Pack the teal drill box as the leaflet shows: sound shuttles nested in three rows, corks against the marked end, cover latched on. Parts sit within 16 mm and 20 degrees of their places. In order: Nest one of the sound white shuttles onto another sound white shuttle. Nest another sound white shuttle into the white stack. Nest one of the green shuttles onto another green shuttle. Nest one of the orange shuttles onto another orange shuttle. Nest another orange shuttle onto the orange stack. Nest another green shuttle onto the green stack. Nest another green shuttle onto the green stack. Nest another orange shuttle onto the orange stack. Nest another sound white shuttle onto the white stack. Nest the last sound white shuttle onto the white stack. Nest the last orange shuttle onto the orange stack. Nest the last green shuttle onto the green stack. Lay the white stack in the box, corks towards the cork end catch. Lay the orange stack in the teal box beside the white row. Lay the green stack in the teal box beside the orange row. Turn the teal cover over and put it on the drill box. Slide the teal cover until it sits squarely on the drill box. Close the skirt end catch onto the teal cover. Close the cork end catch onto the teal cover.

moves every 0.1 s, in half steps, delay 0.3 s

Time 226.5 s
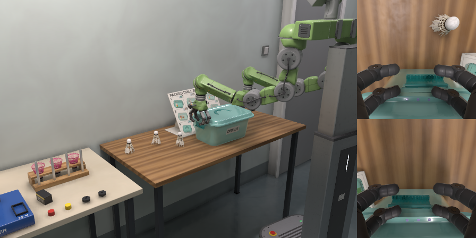C518 R604661769498600504561505421047t518469631i518531630m482531631r482468630e672612730 L524661707497600504439495579047t519531631i518469631m482468631r482531631e595614672

R496500501497500500500 L502502509499500499500
R499502496496500498500 L504504504496500496500
R499504496496500498500 L505506503495500497500m500501499
R500506497497500497500r500500501 L505506503
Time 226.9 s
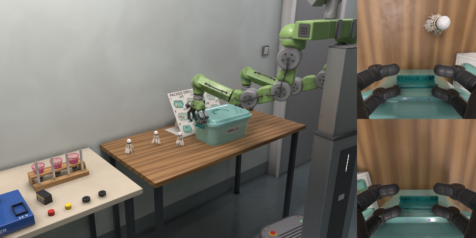C518 R602662772498600504560504420047t518469631i518531630m482531631r482468630e670610732 L521661710497600504440495580047t519531631i518469631m482468631r482531631e592613674

R500504497m500502500 L507506505499498499500r500501500
R500502497 L508502503499498499500
L507500502499500499500
hold
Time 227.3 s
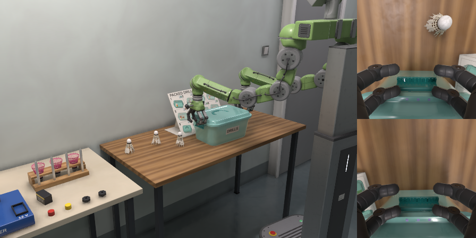C518 R602663772500600501560501420047t518469631i518531630m482531631r482468630e669609733 L521663710499600501440499580047t519531631i518469631m482469630r482531631e590612675

hold
R504502499493498507500 L503500497505500493500
R507504502488498513500 L499502493511500485500
R514506506485500519500m500501500 L499502493515498481500
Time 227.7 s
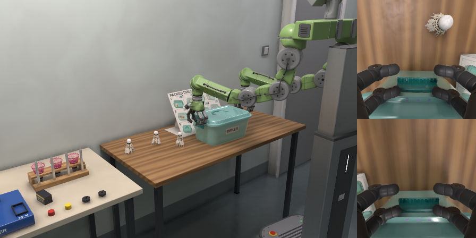C518 R602664772500600501560501420047t518469631i518531630m482532631r482469631e668609733 L521663710500600500440500580047t519531631i518469631m482469630r482532630e590612676

R518508508483500523500m500499500 L499500496517498480500m500500501
R521514508482500524500 L503500497517500480500r500499500
R519524510483500523500 L504500499514500482500
R514540506489500515500 L506500500511500488500
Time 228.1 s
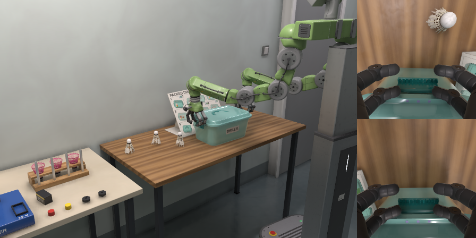C518 R602665773492599494561500420047t518469631i518531630m482533631r482468631e672611734 L521664710509599507440500580047t519531631i518469631m482469630r482532631e586610674

R506550500 L506500500506500492500
R492544491 L503498500504500496500
R480530483
R480514480
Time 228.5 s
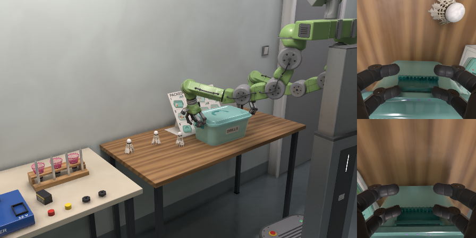C518 R605670774477596483561500421047t518469631i518531630m482532631r482468631e679616736 L521665710521596516439500580047t519531631i518469631m482469631r482531631e581608673

R483500483
R494492490
R501486499
R512486505
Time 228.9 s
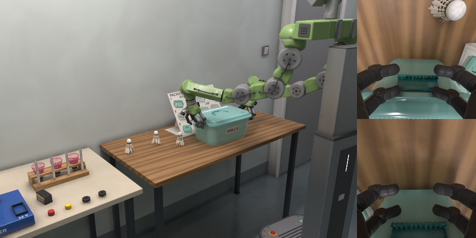C518 R601677772477596482561500421047t518469631i518531630m482532631r482468631e678617735 L521665710523596518439500580047t519531631i518469631m482469631r482531631e580608673

R518486511
R518484511r500500499
R515478511
R511476506
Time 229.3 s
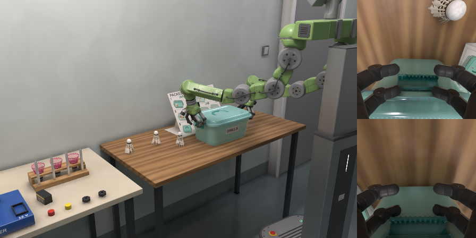C518 R601676771477596483561500420047t518469631i518531630m482532631r482468631e677617735 L521665710523596518439499580047t519531631i518469631m482469631r482531631e580608673

R508476503r500501499
R506474500 Lm500499500
R503472497m500499499r500501500
R501474499
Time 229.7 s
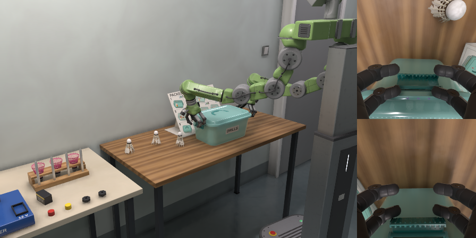C518 R604672773477596483561500420047t518469631i518531630m482532631r482468631e679616736 L521665710523596518439499580047t519531631i518469631m482469631r482531631e580608673

R501476499
R503478500
R503480497m500501500 L503500497m500499500
L494508490
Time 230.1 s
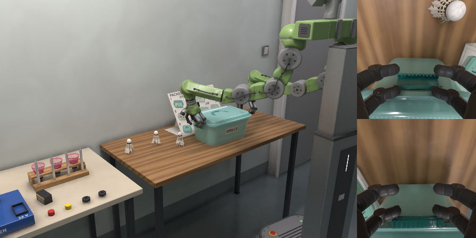C518 R604667773477596483561500420047t518469631i518531630m482531630r482469630e679615736 L521665710523596518439499580047t519531631i518469631m482469631r482531631e580607673

R500496497 L484518485
L485534486
R501498499 L493548493m500501500
Rr500499500 L510546505
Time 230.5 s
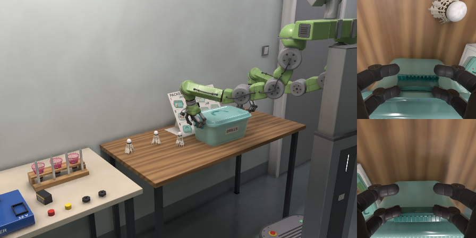C518 R604663773477596483561500420047t518469631i518531630m482531630r482469630e679614736 L521666709523596518439500580047t519531631i518469631m482468631r482531631e579608672

Rm500500501 L523534514
L529518517
L526504514
L516490509
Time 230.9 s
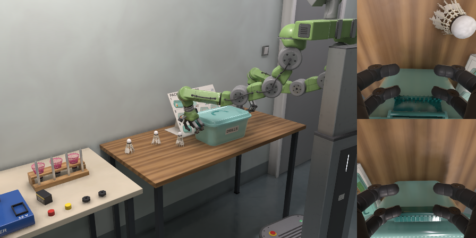C518 R604663773477596483561500420047t518469631i518531630m482532630r482469630e678614736 L519674708524595518439500580047t519531631i518469631m482468631r482531631e578609672

L504484502
L493484493
L488486487
L488484487r500500499
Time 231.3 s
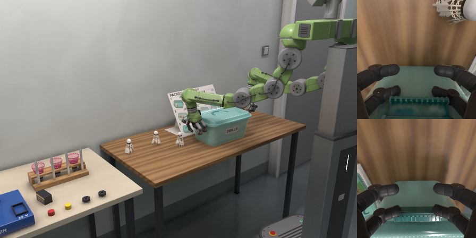C518 R604663773477596483561500420047t518469631i518531630m482532631r482468630e678614736 L523677711523596518439500579047t519531631i518469631m482469631r482531631e582612673

L488478489
L493474493
L497474494
L502474496
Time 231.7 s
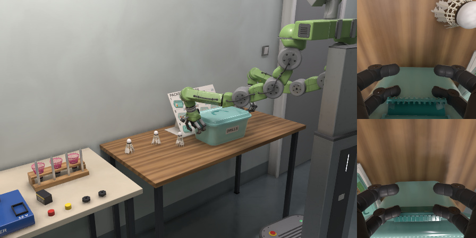C518 R604663773477596483561500421047t518469631i518531630m482532631r482468630e678614736 L521674709523596518439500580047t519531631i518469631m482469631r482532631e580611672

L501474499
L504474499
L503472500
L506476500
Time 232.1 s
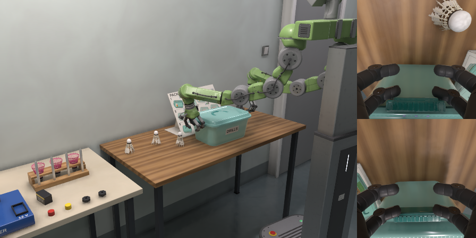C518 R604663773477596483561500420047t518469631i518531630m482532631r482468630e678614736 L519669708523596518439499579047t519531631i518469631m482469631r482532630e579609672

L504478502r500499500
hold
hold
Rm500499499r500501500
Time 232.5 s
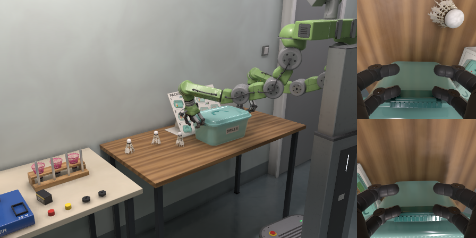C518 R604663773477596483561500420047t518469631i518531630m482532631r482468630e678614736 L519665708523596518439499579047t519531631i518469631m482469631r482532631e579607672

Lm500500499
L504494499
R500498497r500500501 L506494500
R499498496 L510496502
R496498493 L511496503
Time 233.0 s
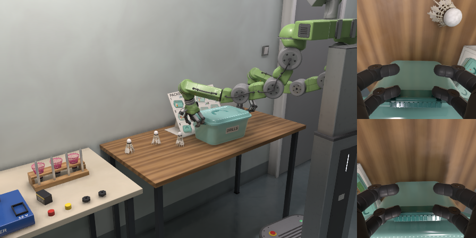C518 R604663773477596483561500420047t518469631i518531630m482531630r482468630e678614736 L519664709523596518439500580047t519531631i518469631m482468631r482532631e579606672

R496500493 L511498503
R496500493m500500501 L511500506r500499500
R497500494 L511500506
hold
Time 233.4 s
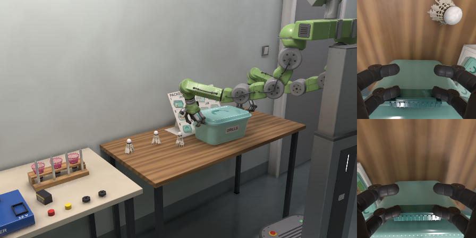C518 R603663773477596483561500421047t518469631i518531630m482531630r482468631e678614736 L520663709523596518439499579047t519531631i518469631m482468630r482532631e579607672

Rm500500501r500501500
R499500496 Lm500500501
hold
Rm500500501
R499502496 L507502502
R500506497 L507506502
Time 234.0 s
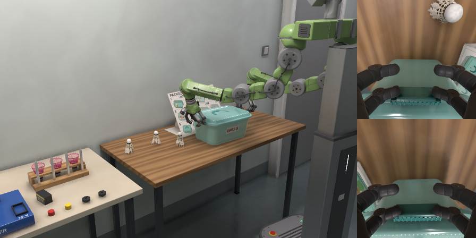C518 R603663772477596482561500420047t518469631i518531630m482531630r482469631e678613736 L521663709523596518439499579047t519531631i518469631m482468630r482531631e580607672

R503508497m500500502 L504506499
R506508500 L503504497
R508502503 L499500496m500501500
R511498506m500500499 L496496493r500499499
R516490509r500499500 L489490488
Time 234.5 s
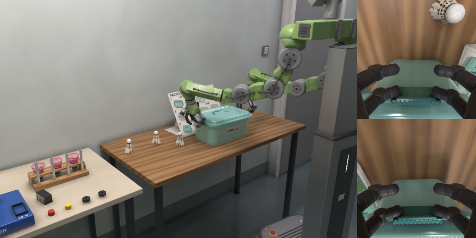C518 R603665772477596482561500421047t518469631i518531630m482532631r482469631e678614736 L521665709523596518439500579047t519531631i518469631m482468631r482531631e579607673

R522482513m500500499 L485482484r500501500
R522468513 L484468485
R522456513 L487456485
R519442512 L484442485
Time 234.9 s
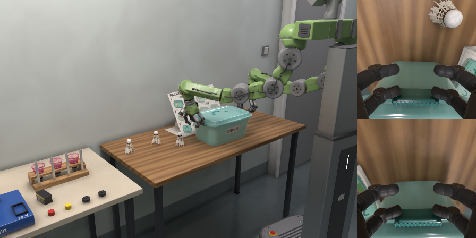C518 R605664774477596483561500420047t518469631i518531630m482532631r482469631e679614736 L518664708523596518439499579047t519531631i518469631m482469631r482530630e578606672

R519438512 L487436485
R518442511e495482515 L489440488
R515452508e495482512 L492450491e490482501
R511464506 L495464491
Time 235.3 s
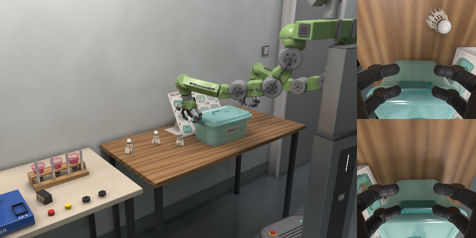C518 R609654777476596483560501420047t518469631i518531630m482532631r482468631e680611737 L515654705523596518439499579047t519531631i518469631m482469631r482532630e575601671

R510474505 L495472494
R507486502 L499484496
hold
L504496499
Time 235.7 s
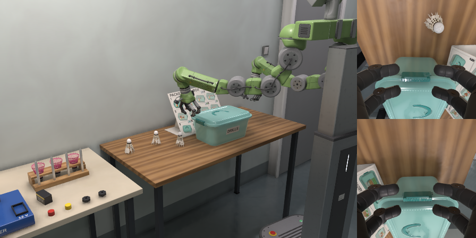C518 R611645779477596483561501420047t518469631i518531630m482532631r482468631e680608739 L512645703523596518439499579047t519531631i518469631m482469631r482532630e572596671

hold
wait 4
L506498500
Le497482503
Le497480503
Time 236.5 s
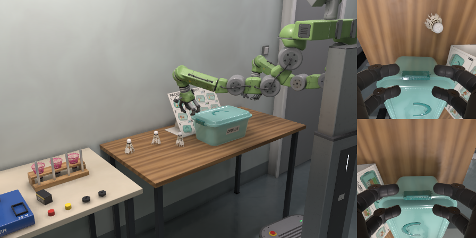C518 R611644779477596483561500420047t518469631i518531630m482532631r482468631e680607739 L512644703523596518439500580047t519531631i518469631m482469631r482532630e572594671

Le496482501
R503498500 Le496488501
Le496490501
hold
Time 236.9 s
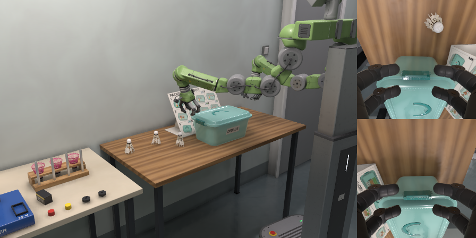C518 R611644779477596483561500420047t518469631i518531630m482532631r482468631e680607739 L512644703523596518439500580047t519531631i518469631m482469631r482532630e572594671

hold
hold
hold
hold
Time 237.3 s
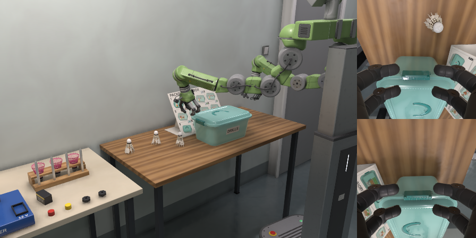C518 R611644779477596483561500420047t518469631i518531630m482532631r482468631e680606740 L512644703523596518439500580047t519531631i518469631m482469631r482532630e572594671

hold
hold
hold
hold
